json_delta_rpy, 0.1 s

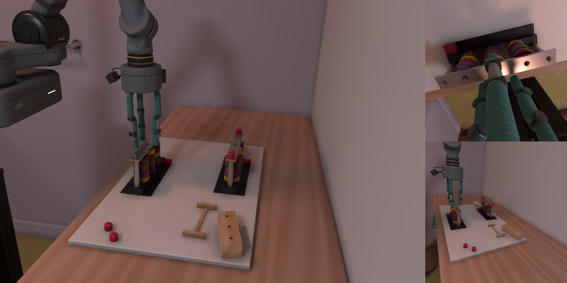R 395 133 125, 1 0 -100, 50 -86 0, 45. Base. Camera 722 -754 504, -15 91 -38, 98 17 3

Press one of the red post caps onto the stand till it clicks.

{"arm": {"position": {"x": 1.5, "y": -15.2, "z": 6.9}, "rotation": {"roll": 0.0, "pitch": 0.2, "yaw": -0.8}}}
